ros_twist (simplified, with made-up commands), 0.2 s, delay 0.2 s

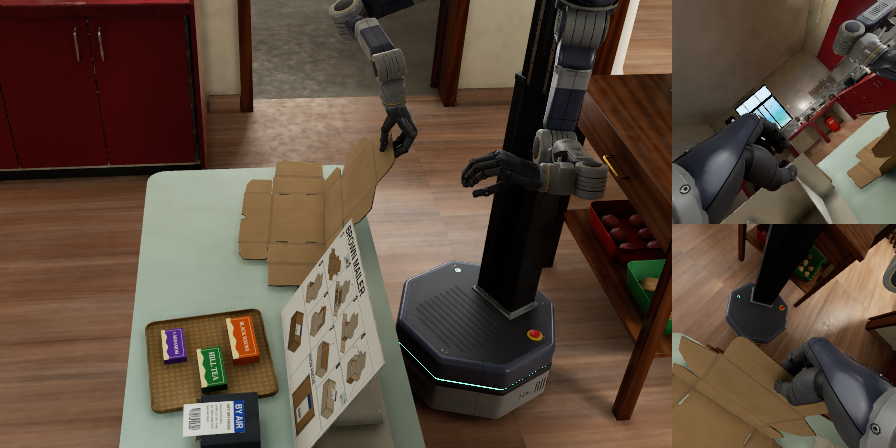R 397 -48 963, 38 -20 -90, -80 42 -43, 0, tips 16 40 124, 21 53 125, 4 52 125, -12 51 121, -28 51 109. L 450 310 1083, 61 -47 -64, -44 47 -77, 27, tips 15 -26 125, 21 -67 126, 4 -67 126, -12 -68 122, -27 -70 109. Base. Camera 1522 1309 2054, -47 -65 -60, -83 56 4

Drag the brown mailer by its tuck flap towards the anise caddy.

right_twist: {linear: {x: 0.039, y: -0.021, z: 0.096}, angular: {x: 0.08, y: 0.13, z: -0.03}}
right_gripper: {position: 0.000}
right_thumb: {thumb_x: 0.000, thumb_y: 0.000, thumb_z: 0.000}
right_index: {index_x: 0.000, index_y: 0.000, index_z: 0.000}
right_middle: {middle_x: 0.000, middle_y: 0.000, middle_z: 0.000}
right_ring: {ring_x: 0.000, ring_y: 0.000, ring_z: 0.000}
right_little: {little_x: 0.000, little_y: 0.000, little_z: 0.000}
left_twist: {linear: {x: 0.000, y: 0.000, z: 0.000}, angular: {x: 0.00, y: 0.00, z: 0.00}}
left_gripper: {position: 0.027}
left_thumb: {thumb_x: 0.000, thumb_y: 0.000, thumb_z: 0.000}
left_index: {index_x: 0.000, index_y: 0.000, index_z: 0.000}
left_middle: {middle_x: 0.000, middle_y: 0.000, middle_z: 0.000}
left_ring: {ring_x: 0.000, ring_y: 0.000, ring_z: 0.000}
left_little: {little_x: 0.000, little_y: 0.000, little_z: 0.000}
cmd_vel: {linear: {x: 0.000, y: 0.000}, angular: {z: 0.00}}
